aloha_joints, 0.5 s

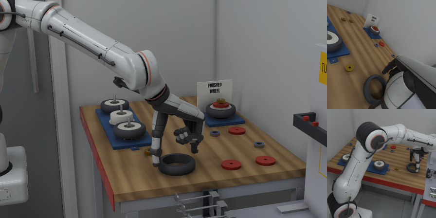R joints 42 22 92 22 68 -105, 589 -298 46, -1 0 -100, 91 42 -1, 78, tips 21 -1 177, 21 134 178, 9 62 106, -14 57 94, -30 55 85. Torso joints 383. Base. Camera 220 -1579 590, 24 92 -30, 97 -26 -2
[0.728, 0.384, 1.600, 0.386, 1.178, -1.829, 0.57, 0.021, -0.001, 0.177, 0.021, 0.134, 0.178, 0.009, 0.062, 0.106, -0.014, 0.057, 0.094, -0.030, 0.055, 0.085, 0.383, 0.000, 0.000, 0.000]

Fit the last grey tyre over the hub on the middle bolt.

[0.728, 0.403, 1.630, 0.423, 1.133, -1.854, 0.57, 0.021, 0.000, 0.177, 0.021, 0.133, 0.178, 0.009, 0.062, 0.106, -0.014, 0.057, 0.094, -0.030, 0.056, 0.084, 0.383, 0.000, 0.000, 0.000]
